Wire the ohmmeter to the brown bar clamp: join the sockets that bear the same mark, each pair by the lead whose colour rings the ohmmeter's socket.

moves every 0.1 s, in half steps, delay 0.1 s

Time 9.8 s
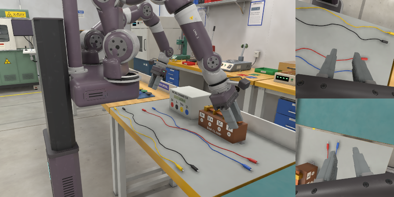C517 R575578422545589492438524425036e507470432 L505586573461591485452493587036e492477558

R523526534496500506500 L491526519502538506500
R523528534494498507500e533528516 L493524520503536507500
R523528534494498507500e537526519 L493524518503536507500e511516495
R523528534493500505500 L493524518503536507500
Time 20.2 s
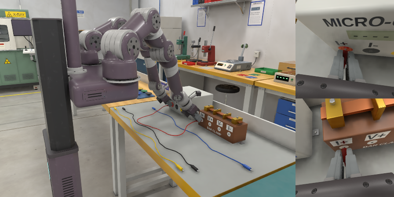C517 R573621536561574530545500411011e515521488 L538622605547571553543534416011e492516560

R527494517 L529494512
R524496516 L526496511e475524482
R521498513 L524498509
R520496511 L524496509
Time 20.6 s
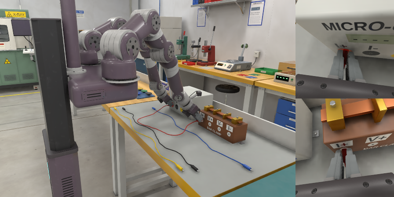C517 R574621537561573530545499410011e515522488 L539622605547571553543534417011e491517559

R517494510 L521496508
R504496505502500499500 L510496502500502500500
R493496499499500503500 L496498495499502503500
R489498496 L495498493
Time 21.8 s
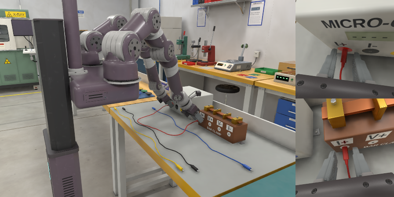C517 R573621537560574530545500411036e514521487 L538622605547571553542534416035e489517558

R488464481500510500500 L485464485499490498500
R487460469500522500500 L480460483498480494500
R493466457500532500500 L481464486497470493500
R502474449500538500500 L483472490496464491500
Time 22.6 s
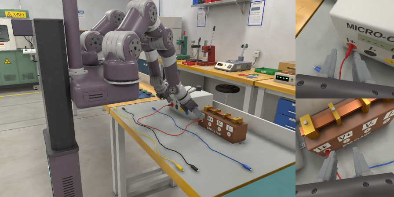C517 R572611522566574508512500401036e513508488 L532612601533570563571526435035e491506551

R522490410500540500500 L477490492496462491500
R524494403500540500500 L478494494496462491500
R526498398498538501500 L480498493496464491500
R526502393498538501500 L477500492496464491500
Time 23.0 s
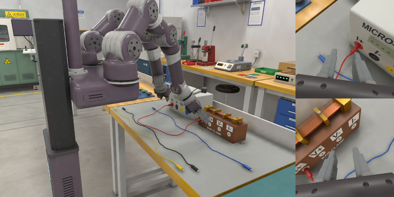C517 R577609503566574490484501401036e516505484 L527610600520570568588518456035e494504548

R529502390500538500500 L477500492496464491500
R531504389500538500500 L475504493496464491500
R531506389499538498500 L476506495496464491500
R530508392497538499500 L477508497496464491500
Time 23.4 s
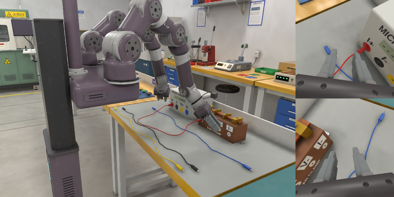C517 R583610481560575473458501409036e524504477 L523611598506571570597511480035e496505547

R530512392498538501500 L476512495496464491500
R528516399500538500500 L481516495496464491500
R524518409500536500500 L481520495496464491500
R517518438500530500500 L486518497497472493500
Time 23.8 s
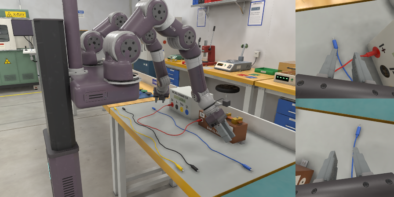C517 R589613459551575457435501424036e532508468 L518614598493573568600504507035e497507547

R507514466500520500500 L492512497498480494500
R499506487497510499500 L495506498
hold
hold
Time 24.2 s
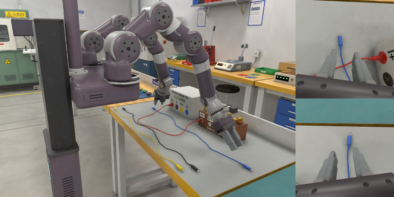C517 R592616450543575450424500435036e536512465 L517617597485575565597500522035e499510547

hold
hold
hold
L498498501
L496498502
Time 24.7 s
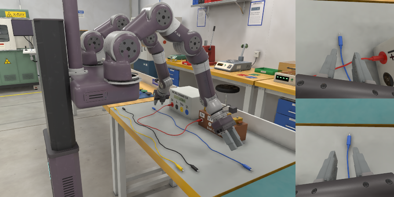C517 R592616450543575449424500435036e536512465 L516617597485575565598500522035e499510547

hold
hold
hold
R508508479502508499500 L488506518500492500500
R518518460502518499500 L479514537500484500500
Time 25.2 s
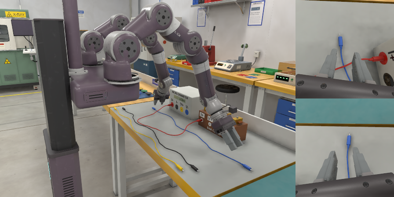C517 R592616450543575449424500435036e536512465 L516617598485575565598500522035e498510548

R522526454500526500500 L474524546500476500500
R520530456500528500500 L476530545500472500500
R517540462500522500500 L479540537500478500500
R511546469500516500500 L482546529502486499500
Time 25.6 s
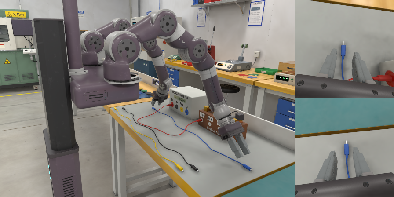C517 R596622441534575443414500449036e542519461 L512622606475575561593500537035e498517554

R506538482 L489538515
R501522493 L495522504
R497508499 L497508499
hold
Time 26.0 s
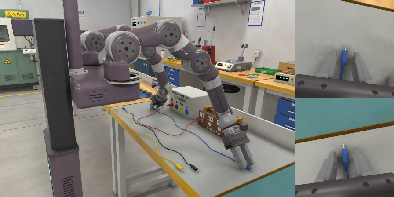C517 R598630437529575441411500455036e543529459 L510630610471575560590500543035e496526557

hold
R498502501500500500464 L499500498500500500465
hold
hold
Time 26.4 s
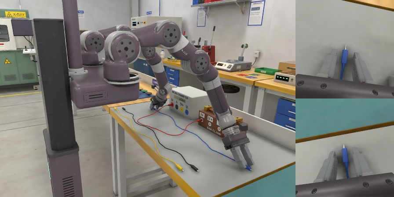C517 R598630437530575441411500455033e543529459 L509630610471574560590500543025e496527557

hold
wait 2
R500480500502496499500 L499480498500504500500
R498462501500490500500 L499460498500510500500
R493452505498480501500 L501452493501520502500
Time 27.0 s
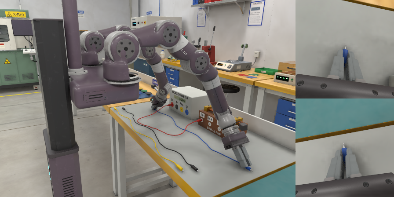C517 R598629437531575441411500454011e543528459 L509629610472574561591500542011e497525557

R487456510497470499500 L501458487501530502500
R486462517497464499500 L503464481501534502500
R485472522498464501500 L506470478502536504500
R484478529498464501500 L511476476502536504500
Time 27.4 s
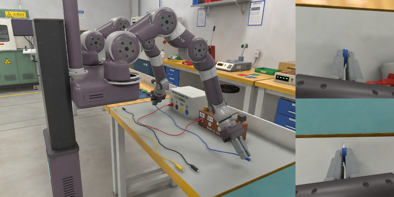C517 R596620440542574448422500437011e540516459 L510620608484574565597501523011e495514555

R484480533498464501500 L516480471502534504500
R482482538496464502500 L518484466501534502500
R481484541498464501500 L519486463501536502500
R478488546498464501500 L522488460501536502500
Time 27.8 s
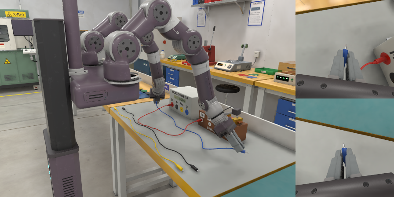C517 R593616447554574459441498419011e534510460 L514616602499573568600503498011e493508550

R478490551498464501500 L526488459501536502500
R480492554498464501500 L527492456501536502500
R480492559498464501500 L530494454501536502500
R477496564498464501500 L534496453501536502500
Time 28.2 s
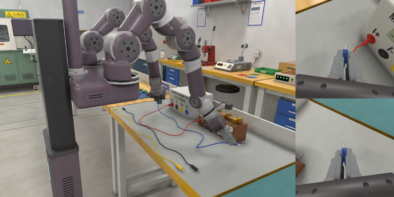C517 R589614457563573473465496406011e528507462 L520614593516573567596505471011e492505545

R478498566498464501500 L536498452501536502500
R479498568498462501500 L540500450501536502500
R477500569498462501500 L541502448501536502500
R480504574500464500500 L543504447501536502500
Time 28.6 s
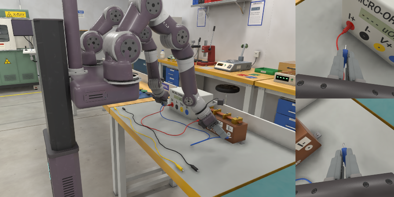C517 R585613472567573489491493401011e523506465 L528614583532573561585507447011e492505540

R482506575500464500500 L545506448501536502500
R485510576498464501500 L548510449501536502500
R487512577498464501500 L549512451501536502500
R493518575498462501500 L551518456501538502500
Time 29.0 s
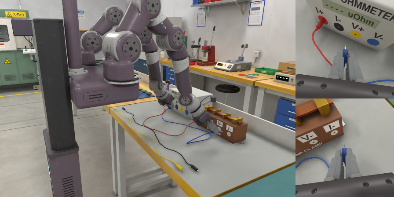C517 R581615487568573506518492402011e520508469 L537616572545573551568509427011e493507536

R501520567500464500500 L549522466501536502500
R506522550500472500500 L540522481499526503500
R510518528500482500500 L530518494498516501500
R509510511 L515510500500510500500
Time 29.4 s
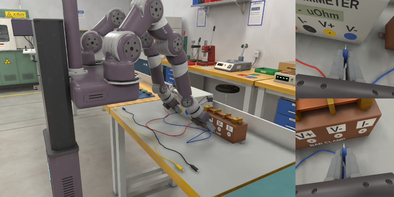C517 R581619501564574521541490409011e520514471 L548620565555574540548511413011e494512535

R503502503
hold
hold
R506498504 L507498506
